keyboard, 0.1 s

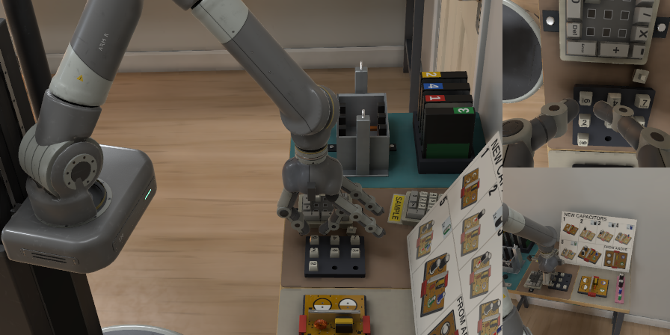R 40 1124 1207, 0 100 0, 100 0 -8, 16, tips 0 -21 176, 30 125 157, 0 19 178, -30 124 157. Camera 1180, -5 63 78, 100 7 0

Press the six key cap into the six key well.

-
